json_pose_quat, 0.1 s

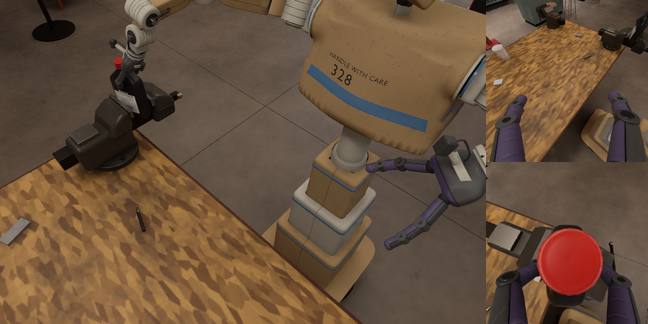R 419 -695 268, 17 -49 -86, -94 -33 0, 50, tips 0 -34 145, 0 33 146. L 438 221 499, 48 -55 -68, -75 -67 1, 126, tips 0 75 146, 0 -74 147. Camera 817 264 962, -46 -45 -77, -70 72 0
{"right": {"position": [0.419, -0.695, 0.268], "rotation": [0.156, 0.787, -0.557, 0.217], "gripper": 0.050, "thumb": [0.000, -0.034, 0.145], "index": [0.000, 0.033, 0.146]}, "left": {"position": [0.438, 0.221, 0.499], "rotation": [0.167, 0.838, -0.374, 0.361], "gripper": 0.126, "thumb": [0.000, 0.075, 0.146], "index": [0.000, -0.074, 0.147]}}

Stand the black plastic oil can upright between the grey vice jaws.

{"right": {"rotation": [0.156, 0.787, -0.556, 0.217], "gripper": 0.031, "thumb": [0.000, -0.035, 0.145], "index": [0.000, 0.034, 0.146]}, "left": {"position": [0.438, 0.222, 0.499]}}
